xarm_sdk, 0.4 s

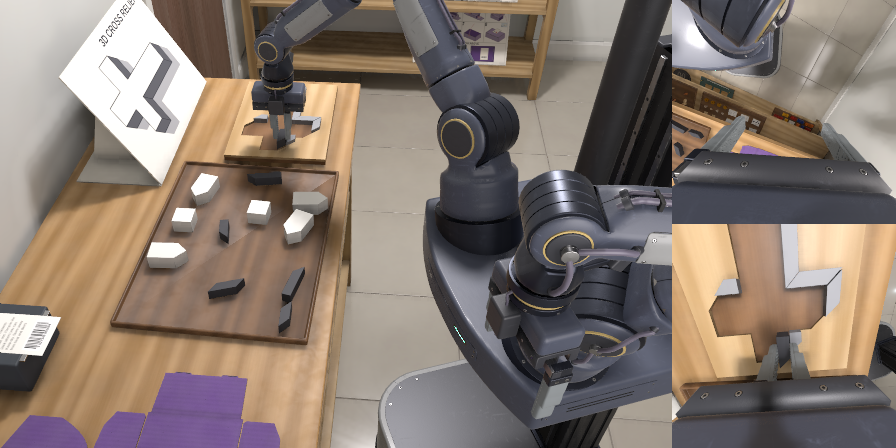R 346 -573 46, 0 0 -100, -94 35 0, 16. L 230 279 296, 0 0 -100, 0 100 0, 110. Base. Camera 534 646 930, -18 -70 -69, -97 26 -1
right.set_servo_cartesian([345.8, -573.1, 46.2, -179.9, 0.1, -110.4])
right.set_gripper_position(125)
left.set_servo_cartesian([230.0, 278.5, 296.3, 179.9, -0.1, 180.0])
left.set_gripper_position(850)
base.move(0.0, 0.0, 0.0)

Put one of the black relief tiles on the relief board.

right.set_servo_cartesian([345.0, -572.0, 39.1, -180.0, 0.1, -109.9])
right.set_gripper_position(71)
left.set_servo_cartesian([230.0, 278.6, 296.3, 179.9, -0.1, 180.0])
base.move(0.1, -0.3, 0.0)
